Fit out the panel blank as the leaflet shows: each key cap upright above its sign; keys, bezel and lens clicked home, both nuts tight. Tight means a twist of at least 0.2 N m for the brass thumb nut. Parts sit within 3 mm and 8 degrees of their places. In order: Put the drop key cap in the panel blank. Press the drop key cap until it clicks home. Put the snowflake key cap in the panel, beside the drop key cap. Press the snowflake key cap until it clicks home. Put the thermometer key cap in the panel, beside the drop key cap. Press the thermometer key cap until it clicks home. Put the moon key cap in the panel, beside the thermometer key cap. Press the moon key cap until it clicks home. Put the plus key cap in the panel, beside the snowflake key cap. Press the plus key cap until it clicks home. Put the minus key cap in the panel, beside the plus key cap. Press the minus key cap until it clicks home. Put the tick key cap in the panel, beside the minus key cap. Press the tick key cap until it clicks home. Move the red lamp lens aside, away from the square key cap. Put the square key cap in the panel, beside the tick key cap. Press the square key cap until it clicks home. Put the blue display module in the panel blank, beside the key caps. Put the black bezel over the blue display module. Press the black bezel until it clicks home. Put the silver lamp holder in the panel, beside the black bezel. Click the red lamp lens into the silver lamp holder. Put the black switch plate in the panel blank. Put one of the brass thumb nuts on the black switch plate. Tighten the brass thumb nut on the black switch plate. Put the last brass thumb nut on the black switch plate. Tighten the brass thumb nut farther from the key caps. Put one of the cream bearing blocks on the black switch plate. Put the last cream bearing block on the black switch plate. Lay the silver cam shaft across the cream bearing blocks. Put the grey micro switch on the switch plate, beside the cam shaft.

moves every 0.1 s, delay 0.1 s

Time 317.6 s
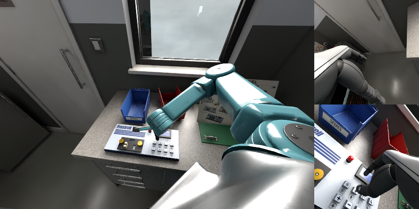C541 R505618327498599489519511598017t515524624i515570626m507542573e564546337 L377553260500600500558500419096t515512623i521394624m504394625e373548183 E463541

R566500515494502500500
R566500514494502500500
R566500513495502501500
R566500513497501501500
R567500512498501500500e543496430
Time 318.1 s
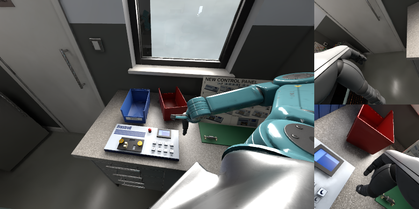C541 R543618334494597477522523595017t515524624i515570626m507543574e611542302 L377553260500600500558500419096t515512623i521394624m504394625e373548184 E463541

R567501510e530498434
R566501509
R566500508
R566499507502500499500
R567500506503500499500e505491460
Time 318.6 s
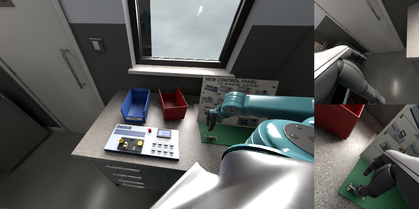C541 R578618338494597476522525594017t515524624i515570626m507543574e621538272 L377553260500600500558500419096t515512623i521394624m504394625e373548184 E463541

R567500505504500499500e502493466
R566500504505500499500e501493471
R566500503506500498500e499493480
R566500502506500498500e499495485
R566500502507500498500e499498489
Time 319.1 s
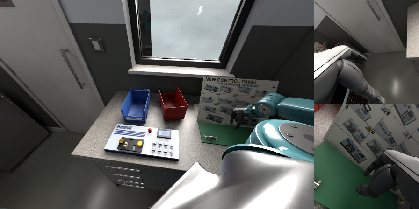C541 R614618340496599484523516596017t515524624i515570626m507543574e621534259 L377553260500600500558500419096t515512623i521394624m504394625e373548184 E463541

R566499503507500498500e500505493
R567500503506500498500e501517497
R566500503506499498500
R563501503506499498500
R558503503505500498500
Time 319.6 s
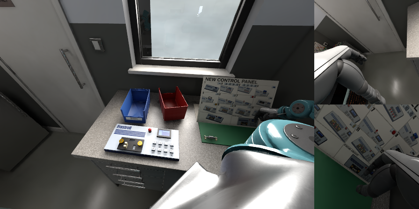C541 R649618341498600496523504597017t515524624i515570626m507543574e621545258 L377553260500600500558500419096t515512623i521394624m504394625e373548184 E463541

R547508503
R534512503501500498500
R518509502
hold
hold
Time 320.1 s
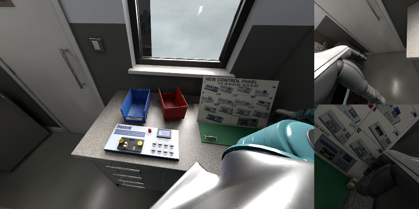C541 R667622342500600500523500597017t515524624i515570626m507543574e620555265 L377553260500600500558500419096t515512623i521394624m504394625e373548184 E463541

hold
R500500500500500500500
hold
hold
R497505501
R494510502
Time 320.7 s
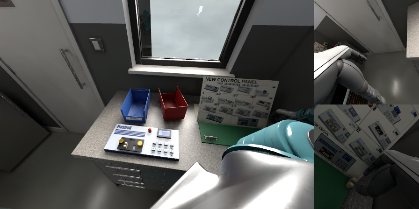C541 R667622342500600500523500597017t515524624i515570626m507543574e620555265 L377553260500600500558500419096t515512623i521394624m504394625e373548184 E463541

R494514502
R496515501
R498515500
R499513500
R500510500
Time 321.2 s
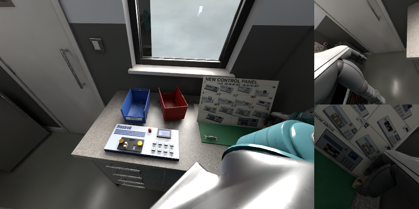C541 R665629343500600500523500597017t515524624i515570626m507543574e619559266 L377553260500600500558500419096t515512623i521394624m504394625e373548184 E463541

R501507500
hold
R500501500
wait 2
Rt500505500i500494500
R500500500500499500500
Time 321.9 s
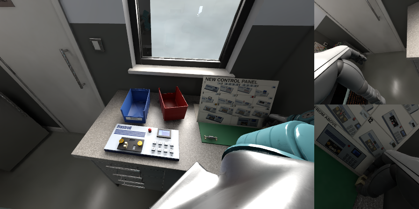C541 R665632343500600500523500597017t515524624i515569626m507543574e619560267 L377553260500600500558500419096t515512623i521394624m504394625e373548184 E463541

R500500500500500500500t500505500i500494500
Rt500505500i500494500
Rt500504499i500494499
R500500500500499500500t501509498i502490497m500500497
R500500500500500500500t501513496i502486495
